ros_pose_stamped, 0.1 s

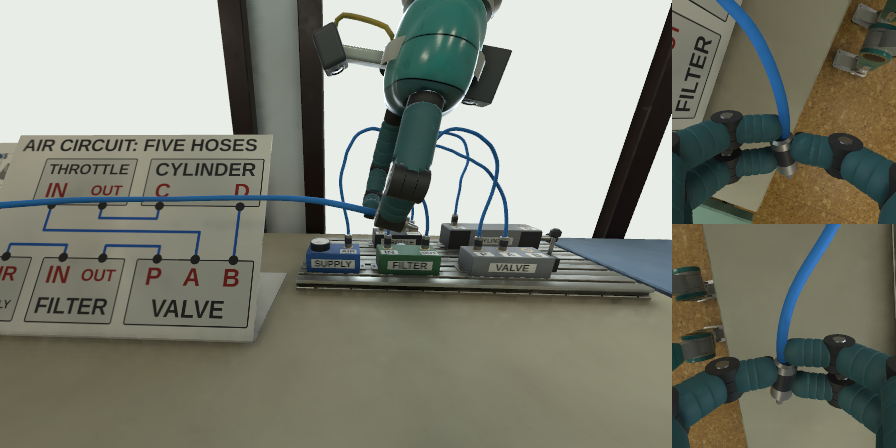R 388 -34 177, 4 21 -98, 99 -12 2, 4, tips 0 -12 128, 12 8 130, -12 11 131. L 341 361 173, 6 -20 -98, -95 -31 0, 5, tips 0 12 129, 12 -9 130, -12 -11 131. Base. Camera 201 2 233, 96 2 -29, 2 -100 0
right_pose: {position: {x: 0.3879, y: -0.0335, z: 0.1774}, orientation: {x: -0.745, y: -0.658, z: -0.087, w: 0.066}}
right_gripper: {position: 0.0043}
right_thumb: {thumb_x: 0.0000, thumb_y: -0.0121, thumb_z: 0.1285}
right_index: {index_x: 0.0115, index_y: 0.0079, index_z: 0.1298}
right_middle: {middle_x: -0.0115, middle_y: 0.0108, middle_z: 0.1308}
left_pose: {position: {x: 0.3410, y: 0.3614, z: 0.1727}, orientation: {x: 0.805, y: -0.584, z: 0.086, w: 0.065}}
left_gripper: {position: 0.0046}
left_thumb: {thumb_x: 0.0000, thumb_y: 0.0120, thumb_z: 0.1286}
left_index: {index_x: 0.0115, index_y: -0.0088, index_z: 0.1298}
left_middle: {middle_x: -0.0115, middle_y: -0.0106, middle_z: 0.1309}
base: {forward: 0.0000, left: 0.0000, turn_left: 0.000}

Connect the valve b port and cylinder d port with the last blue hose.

right_pose: {position: {x: 0.3876, y: -0.0343, z: 0.1774}, orientation: {x: -0.745, y: -0.658, z: -0.088, w: 0.067}}
right_gripper: {position: 0.0000}
right_thumb: {thumb_x: 0.0000, thumb_y: -0.0025, thumb_z: 0.1227}
right_index: {index_x: 0.0115, index_y: 0.0012, index_z: 0.1254}
right_middle: {middle_x: -0.0115, middle_y: 0.0001, middle_z: 0.1254}
left_pose: {position: {x: 0.3406, y: 0.3611, z: 0.1729}, orientation: {x: 0.804, y: -0.584, z: 0.086, w: 0.064}}
left_gripper: {position: 0.0000}
left_thumb: {thumb_x: 0.0000, thumb_y: 0.0014, thumb_z: 0.1225}
left_index: {index_x: 0.0115, index_y: -0.0011, index_z: 0.1251}
left_middle: {middle_x: -0.0115, middle_y: 0.0004, middle_z: 0.1250}
base: {forward: -0.0035, left: -0.0219, turn_left: 0.013}
